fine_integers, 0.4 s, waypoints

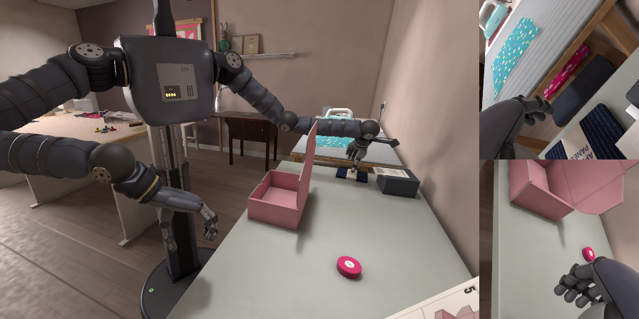R 480 -149 982, 23 0 -97, 14 99 3, 60, tips 14 9 124, 21 84 125, 4 84 125, -13 84 121, -28 87 109. L 408 675 915, -19 -10 -98, 43 -90 1, 96, tips 15 23 117, 21 -117 118, 4 -118 119, -12 -118 114, -28 -112 97. Base. Camera 853 -278 1316, -76 54 -37, 58 81 -1
48012,-14883,98244,2074,28982,267,5978,1448,920,12438,2076,8384,12521,370,8411,12531,-1275,8447,12145,-2800,8712,10888,40847,67451,91463,29987,6718,-3207,9600,1523,2314,11723,2107,-11690,11786,392,-11753,11861,-1249,-11766,11447,-2788,-11194,9680,0,0,0

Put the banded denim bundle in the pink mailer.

48008,-14868,98251,2071,28971,263,5983,1453,929,12439,2072,8436,12582,373,8406,12535,-1272,8465,12120,-2789,8631,10966,40878,67536,87344,30010,6706,-3168,9600,1525,2340,11712,2102,-11706,11778,417,-11752,11866,-1253,-11748,11455,-2840,-11500,9404,4,0,2
